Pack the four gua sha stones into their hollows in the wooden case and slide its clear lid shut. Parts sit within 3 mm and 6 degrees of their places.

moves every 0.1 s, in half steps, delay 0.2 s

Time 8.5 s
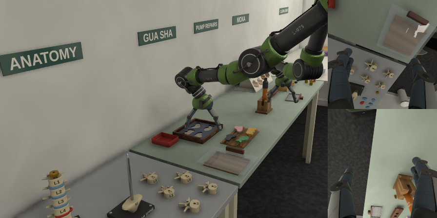C519 R664643674500600500405500531126t500425646i512574647m488574647e661580595 L536632565500600500595500469126t500575645i512426647m488426647e579551512

R500498498 L503498497
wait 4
R503498497
hold
hold
hold
R499498496t500501500i500499500m500499500 L499498496
R494494488502500500500t500509500i500491500m500491500 L491496494503500503500
R487492478503502503500t500512500i500488500m500488500 L478494489505498505500
R475496459507504504500t500511500i500489500m500489500 L462490479510496511500
R461504440509508506500t500510499i500490499m500490499 L443484470513494515500
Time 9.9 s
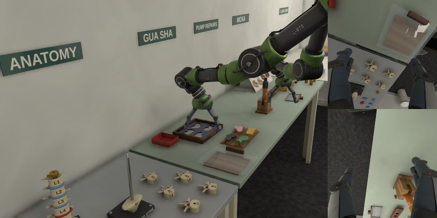C519 R664643674500600500405500531126t500428646i512571647m488571647e661580594 L536632564500600500595500469126t500575645i512426647m488426647e579551512

R445516417513510507500t500511500i500489500m500489500 L426476458515494522500
R434522403516512510500t500511500i500489500m500489500 L410470444518492527500
R425530390518512512500t500512500i500488500m500488500 L403460430519490531500
R422534385517512514500t500511497i500489496m500489496 L402452420521490534500
R424536386515512514500t500511492i500489491m500489491 L408444409519490535500
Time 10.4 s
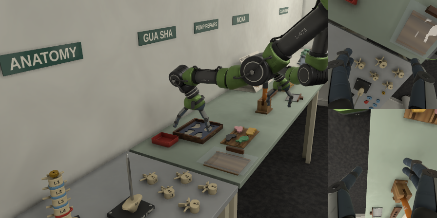C519 R652646658495599510408492537086t500448646i512551647m488551647e663583573 L519627557485598511595518475126t500575645i512426647m488426647e580559501

R428536393515512514500t500513486i500487485m500487485 L416438402516490537500
R439532408514510511500t500508495i500498500m500498500 L425434396514488538500
R450528425510508511500t500512497i500492499m500492499 L434430394512488538500
R463520446506506508500t500502495i500498496m500498496 L445426391508488537500
R476514464504504507500t500508496i500492495m500492495 L456422387506488536500
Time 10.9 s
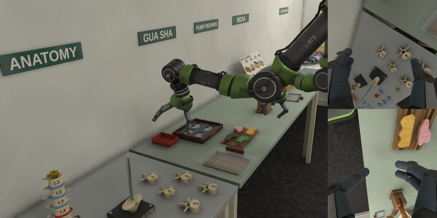C519 R636653635488597523412479543054t500465636i512536639m488536639e672583556 L499614536457588522588546487126t500575645i512426647m488426647e584568486

R486506480t500514494i500489495m500489495 L469420386504488536500
Rt500497500i500503500m500503500 L480418384504488538500
Rt500493498i500504497m500504497 L490416385502488537500
R502500499i500506497m500506497 L500414385500488535500
L510412387498488534500
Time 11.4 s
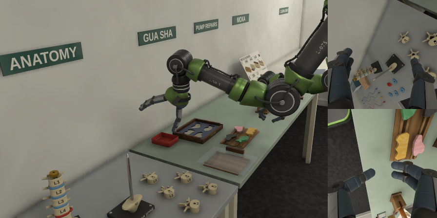C519 R631656629486595526414475545032t500477631i512526634m488526634e675582554 L490598513435573521574567496126t500575645i512426647m488426647e590574476

L518412389496488534500
L527410391496486534500
L535410393494486534500
L543414401493488531500
L545420412492488527500
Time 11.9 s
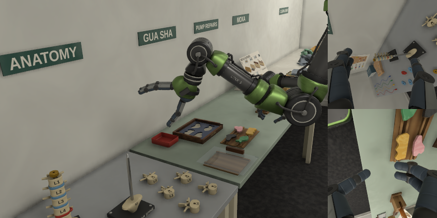C519 R631656629485596526414475545048t500467630i512532631m488532631e675582554 L491578488416553514554584501126t500575645i512426647m488426647e601579468

L543432428493488523500
L538444443494490519500
L530460460495494513500
L521472472498496510500
L512484484
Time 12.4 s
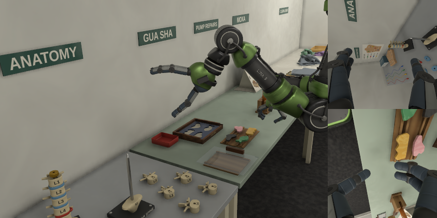C519 R631656629485596526414475545048t500467630i512532631m488532631e675582554 L501560468406535503535594500126t500575645i512426647m488426647e611582464

hold
hold
hold
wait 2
L504498499
hold
